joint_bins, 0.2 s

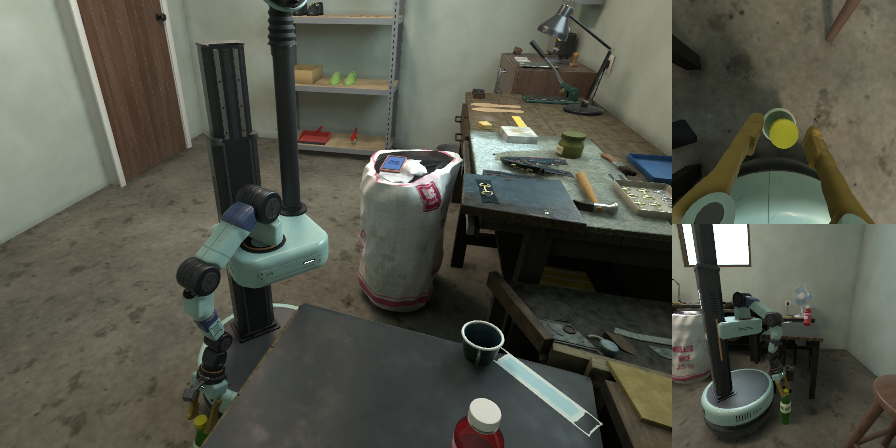R joints 66 108 85 1 -37 0, 168 -247 219, 16 -37 -92, -92 -40 1, 50. Torso joints 364. Camera 918 -297 1167, -75 45 -49, 51 86 0

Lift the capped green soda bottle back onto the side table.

128 128 128 128 128 128 52 128
